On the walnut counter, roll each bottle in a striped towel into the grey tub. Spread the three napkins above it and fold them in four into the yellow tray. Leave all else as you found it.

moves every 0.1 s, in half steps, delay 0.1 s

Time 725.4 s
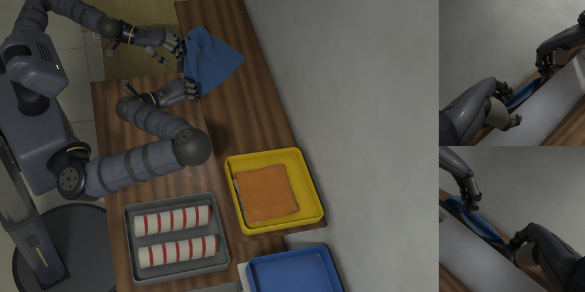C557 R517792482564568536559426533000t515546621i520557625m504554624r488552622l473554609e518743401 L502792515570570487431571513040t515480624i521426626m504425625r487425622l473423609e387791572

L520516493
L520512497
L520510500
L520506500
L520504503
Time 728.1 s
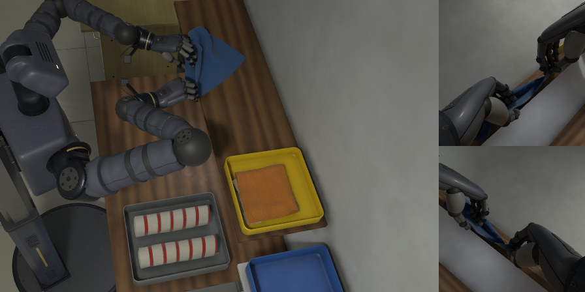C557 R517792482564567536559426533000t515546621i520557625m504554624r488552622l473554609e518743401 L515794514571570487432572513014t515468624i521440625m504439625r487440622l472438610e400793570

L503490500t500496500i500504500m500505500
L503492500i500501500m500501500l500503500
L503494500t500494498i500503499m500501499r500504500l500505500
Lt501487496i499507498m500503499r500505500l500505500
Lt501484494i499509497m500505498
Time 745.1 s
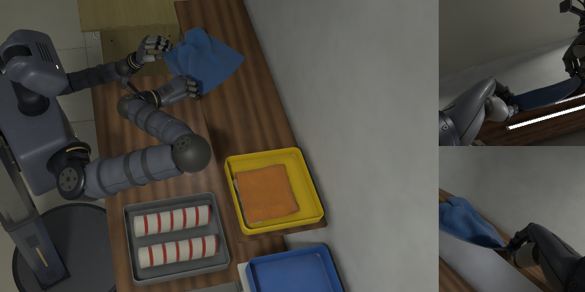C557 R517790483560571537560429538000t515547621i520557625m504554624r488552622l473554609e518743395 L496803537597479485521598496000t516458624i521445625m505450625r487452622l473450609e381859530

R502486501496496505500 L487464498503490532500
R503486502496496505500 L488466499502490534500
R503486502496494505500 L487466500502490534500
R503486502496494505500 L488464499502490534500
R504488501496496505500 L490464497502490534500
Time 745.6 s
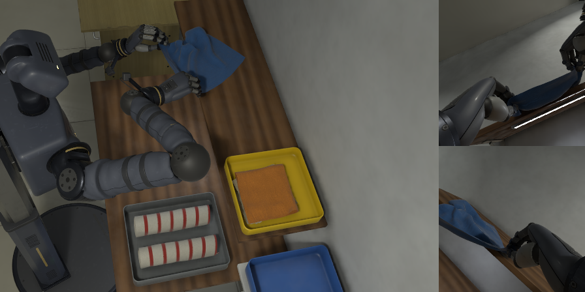C557 R518786483555574538561433543000t515547621i520557625m504554624r488552622l473554609e517742389 L492795537599510494490600499000t516458623i521445625m505450625r487452622l473450609e372851541

R504488501496494505500 L491464498502488534500
R503486502497494508500 L490466500502488534500
R503482502495494506500e492494477 L491466498501490533500
R504480501496494505500e491492476 L494466498499490534500
R504480501496492505500 L496466499498488533500
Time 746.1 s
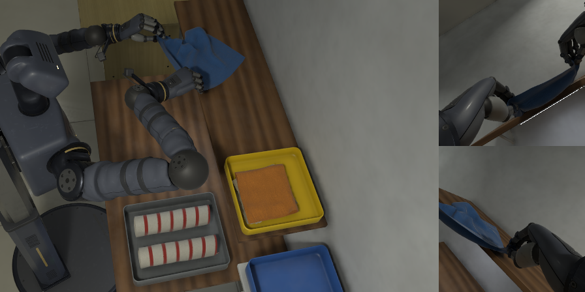C557 R519783484550578537562438548000t515547621i520557625m504554624r488552622l473554609e516742385 L490788537593536503464593498000t516458623i521445625m505450625r487452622l473450609e371838553

R503480500495492506500 L498466499495488534500
R504478501495492506500 L498468499495488534500
R505476504496492505500 L498468499495488534500
R503476502496492505500 L498468499495486534500
R503476502495492506500 L498466499495488534500
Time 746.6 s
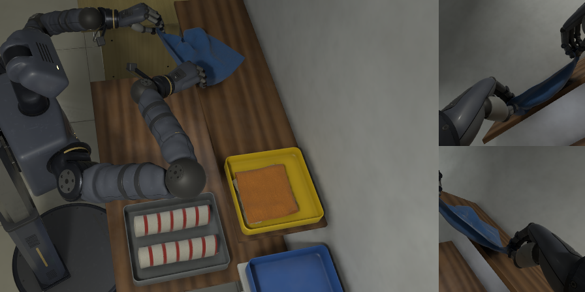C557 R519777484542582538561443555000t515547621i520557625m504554624r488552622l473554609e514742378 L489779537575565511436576488000t516458623i521445625m505450625r487452622l473450609e385815567

R504478501494490505500 L498466499495488534500
R504478501494490505500 L501466498496488532500
R504480501496492505500 L501470498496488529500
R503482502498494503500 L498474499497490525500e543436502
R502486501498496503500 L498482499499494519500e523446502
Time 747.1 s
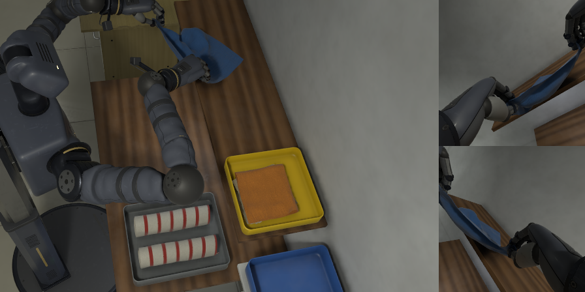C557 R520772485536586537559449562000t515547621i520557625m504554624r488552622l473554609e514742374 L488772536553584514419555477000t516458623i521445624m505450625r487452622l473450609e402798570

R499492502 L497488500499496512500e514468501
R499496502 L499494502498498506500
L500498500
hold
hold
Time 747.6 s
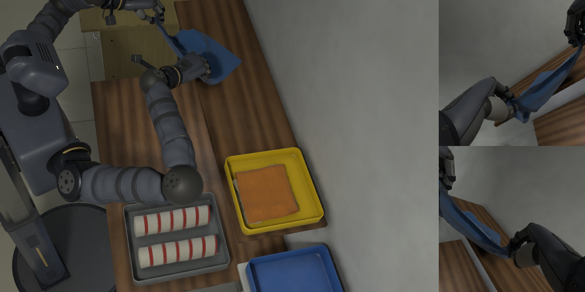C557 R520770485534586537559450563000t515547621i520557625m504554624r488552622l473554609e513742374 L488771536548587514417550476000t516458623i521445624m505450625r487452622l473450609e404794570

hold
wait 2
B499500499
B493500494
B481500483
B466501470
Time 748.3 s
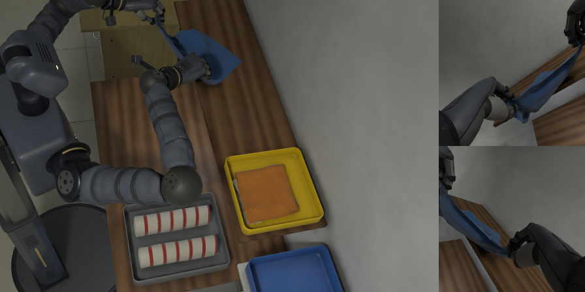C557 R520771482535587535561450562000t515547621i520557625m504554624r488552622l473554609e509742370 L488771534548587513416549477000t516458623i521445624m505450625r487452622l473450609e404794568

R490494487 L491494488 B454502458
B445502451
R491494488 B440503448
L497498500 B437503445
B439503446
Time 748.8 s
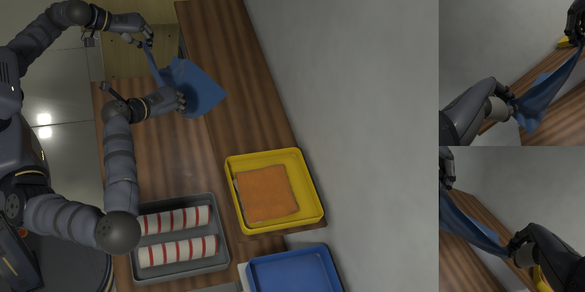C557 R500770444541586529571450550000t515547621i520557625m504554624r488552622l473554609e471742337 L478770501550587505414550493000t516458623i521445624m505450625r487452622l473450609e403794551

B444503452
B452502459
B463501469
L504502505 B476501480
R508504509 B490500490
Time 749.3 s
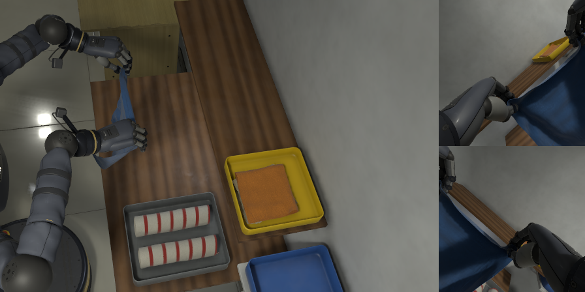C557 R479770419545586523577449539000t516547621i520557625m504554624r488552622l473554609e437742317 L466770478550586498414550505000t516458623i521445624m505450625r487452622l473450609e399794538

hold
hold
hold
hold
R492496497 L492496497
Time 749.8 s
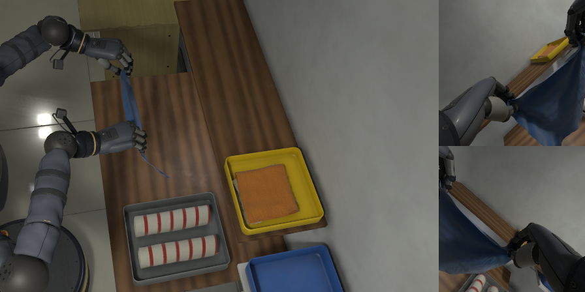C557 R481771420544587523577450539000t516547621i520557625m504554624r488552622l473554609e437742317 L468771479550587497413550505000t516458623i520445624m505450625r487452622l473450609e399794538

hold
hold
hold
hold
hold
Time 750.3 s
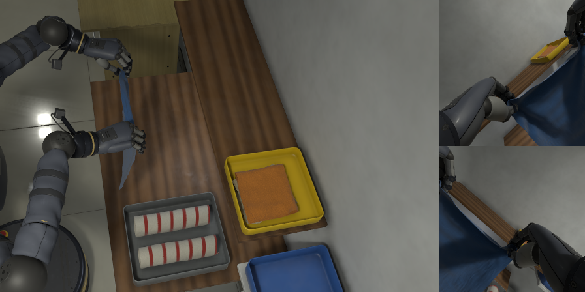C557 R481771419545587523577450539000t516547621i520557625m504554624r488552622l473554609e437742317 L467771479550587497413550505000t516458623i521445624m505450625r487452622l473450609e399794538

hold
hold
hold
hold
hold
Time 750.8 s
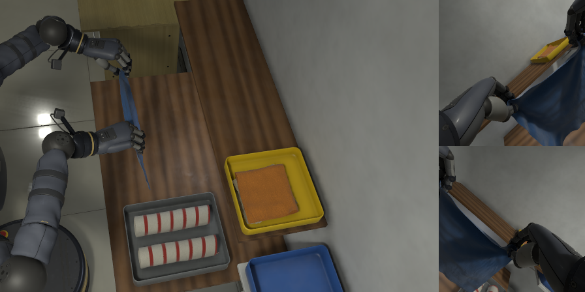C557 R480771419545586523577450539000t516547621i520557625m504554624r488552622l473554609e437742317 L467771478550587497413550505000t516458623i521445624m505450625r487452622l473450609e399794538

hold
hold
hold
hold
hold
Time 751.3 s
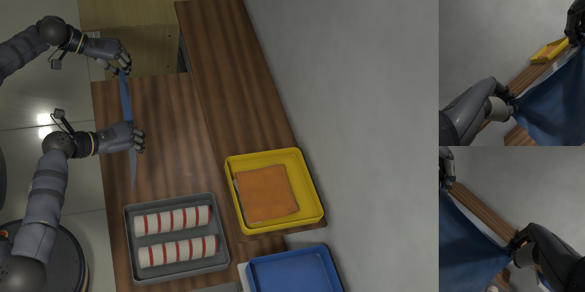C557 R480770419545586523577450539000t516547621i520557625m504554624r488552622l473554609e437742317 L467770478550587497413550505000t516458623i521445624m505450625r487452622l473450609e399794538

hold
hold
hold
hold
hold
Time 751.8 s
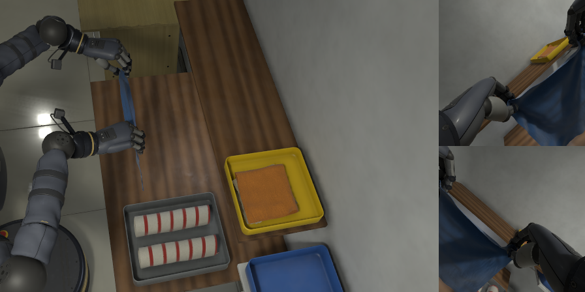C557 R480770419545586523577450539000t516547621i520557625m504554624r488552622l473554609e437742317 L467770478550587497413550505000t516458623i521445624m505450625r487452622l473450609e399794538

hold
hold
hold
hold
hold
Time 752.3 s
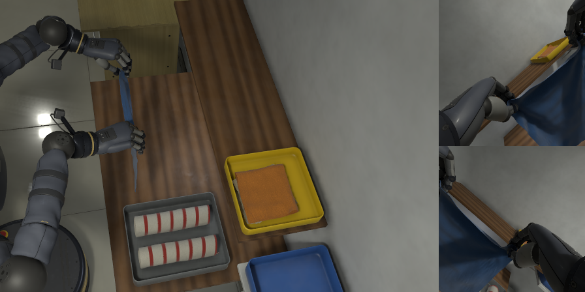C557 R480770419545586523577450539000t516547621i520557625m504554624r488552622l473554609e437742317 L467770478550587497413550505000t516458623i521445624m505450625r487452622l473450609e399794538

hold
hold
hold
hold
hold
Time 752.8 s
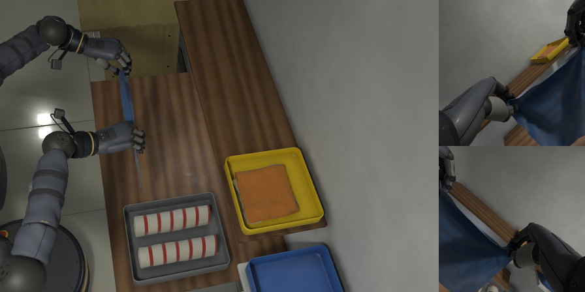C557 R480770419545586523577450539000t516547621i520557625m504554624r488552622l473554609e437742317 L467770478550587497413550505000t516458623i521445624m505450625r487452622l473450609e399794538

hold
hold
hold
hold
hold
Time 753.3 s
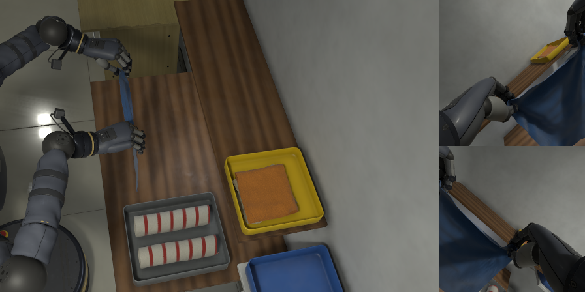C557 R480770419545586523577450539000t516547621i520557625m504554624r488552622l473554609e437742317 L467770478550587497413550505000t516458623i521445624m505450625r487452622l473450609e399794538

hold
hold
hold
hold
hold
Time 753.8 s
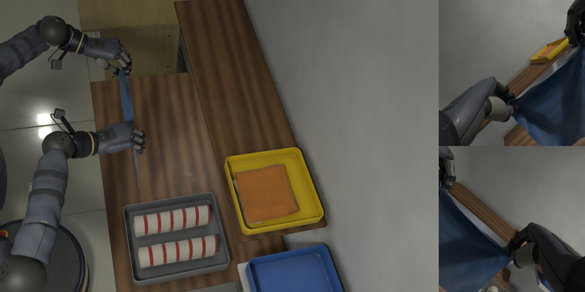C557 R480770419545586523577450539000t516547621i520557625m504554624r488552622l473554609e437742317 L467770478550587497413550505000t516458623i521445624m505450625r487452622l473450609e399794538

hold
hold
hold
hold
hold
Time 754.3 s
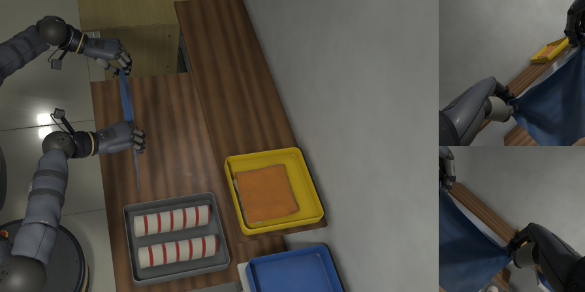C557 R480770419545586523577450539000t516547621i520557625m504554624r488552622l473554609e437742317 L467770478550587497413550505000t516458623i520445624m505450625r487452622l473450609e399794538

hold
R497500500 L497500500
R496502502499500502500 L496502502499500502500
R492504504500500503500 L491504506
R490506507499498504500 L488508509499500504500
R484510511498498506500 L484510511498502506500
R480512513498498509500 L482512511497502508500
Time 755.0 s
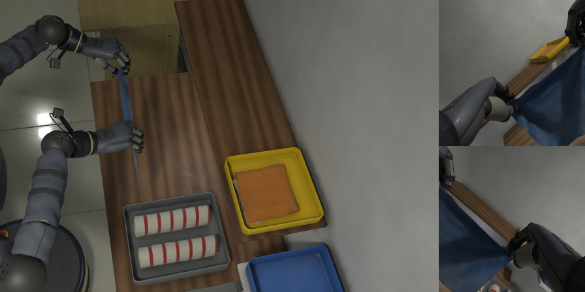C557 R479771420543587523578451540000t516547621i520557625m504554624r488552622l473554609e437741318 L465771479548587497413549504000t516458623i521445624m505450625r487452622l473450609e398794539

R477516515500498510500 L477514515497502510500
R475518517500498510500 L473518517497502510500
R470520520499496512500 L469520519496502512500
R466522522497496515500 L466522522495502514500
R463524523497496515500 L462524524497502515500
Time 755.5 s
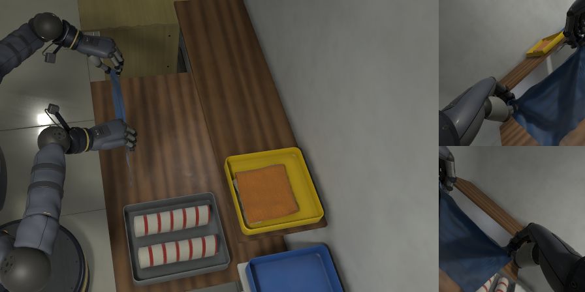C557 R471777425533592523581460543000t516547621i520557625m504554624r488552622l473554609e439739323 L458777484539592493408540505000t516458623i521445624m505450625r487452622l473450609e389796543

R462526524498496516500 L461528526497502515500t502478490
R463530523498496516500e507490525 L462528524497502515500
R465532521497496515500 L463530523494502515500
R466532519498498513500 L465532521494502515500
R466534519499498514500 L466536519497502515500
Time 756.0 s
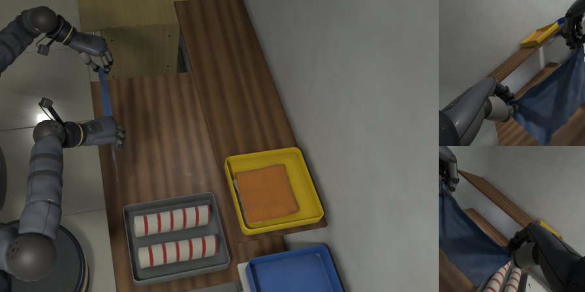C557 R461785431519596521584473546000t515547621i520558625m504554624r488552622l473554609e441737329 L447784490527596488404527505000t516458623i521445624m505450625r487452622l473450609e376798548

R468536516499496514500 L467538518498502513500
R469540515498496513500 L468538516496502512500
R470542513498496513500 L468540516496502512500
R470542513498496513500e511504523 L469542515496502512500
R472544511498498513500e512504521 L472544514496500512500
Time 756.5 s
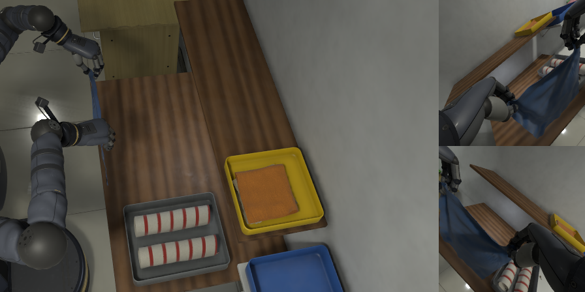C557 R453794435508598520586483549000t515547621i520558625m504554624r488552622l473554609e444739334 L439794494516598485402517506000t516458623i521445625m505450625r487452622l473450609e363799550

R474544511499498512500e513508522 L473544513496500512500
R476542509499496512500 L474542511496502512500
R476542509497496510500 L476542509497502510500
R478538506498498509500 L477538508496502509500
R481534506498498509500 L478532509497500508500
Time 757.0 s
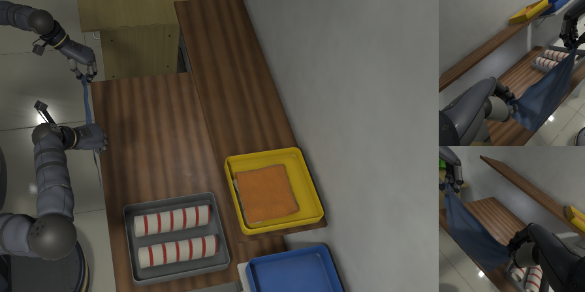C557 R446805438497598519585493551000t515547621i520558625m504554624r488552622l473554609e448741340 L432805497506598482400507507000t516458623i521445625m505450625r487452622l473450609e345792551

R484528505500498507500 L482526507498500506500
R486524505500500507500 L485524507498500506500
R489520504499500504500 L489520504498502506500
R492516504499498504500 L491516506
R493510502 L494510505499500502500
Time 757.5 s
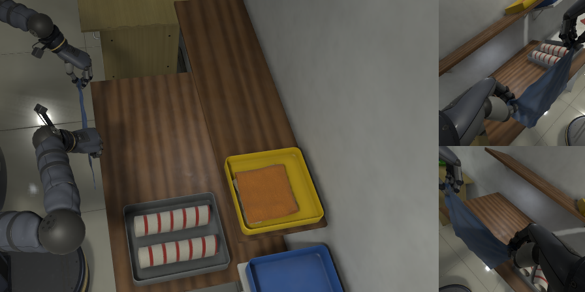C557 R441813439490598518585499552000t515547621i520558625m504554624r488552622l473554609e452745344 L427813499499598480400500508000t516458623i521445625m505450625r487452622l473450609e331775547

R497504500 L496504502
R498502499 L498502499
hold
R500500500
hold
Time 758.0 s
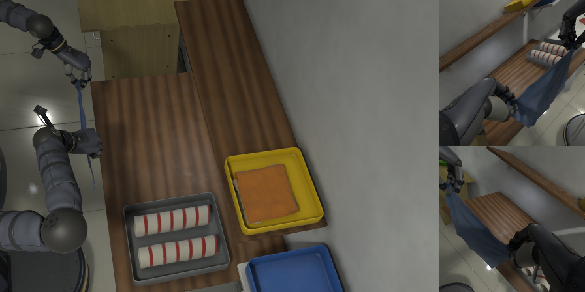C557 R441814440489598518585500553000t515547621i520558625m504554624r488552622l473554609e452745345 L426814499499598479400500507000t516458623i521445625m505450625r487452622l473450609e330774547

hold
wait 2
R500504500 L500504500
R500510500 L500508500
R498518499 L497518500500502500500
R498526499501498498500e508510506 L497528500498502499500
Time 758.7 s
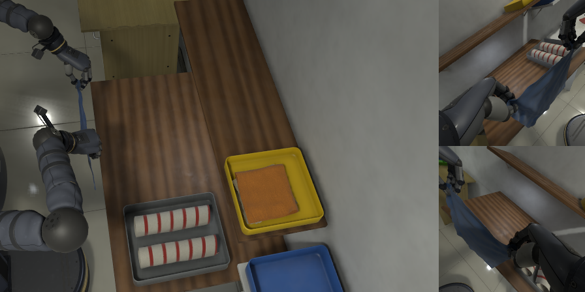C557 R440816440489598518585500553000t515547621i520558625m504554624r488552622l473554609e453746345 L426816499499598479400500508000t516458623i521445625m505450625r487452622l473450609e330773547

R498538499504498498500e511516508 L498538499498502496500
R497546498504498498500 L497544498498502496500
R497554498504496498500 L497552500498504496500
R498556499502496497500 L497558500498504496500
R497560498502496497500 L497560500498502496500
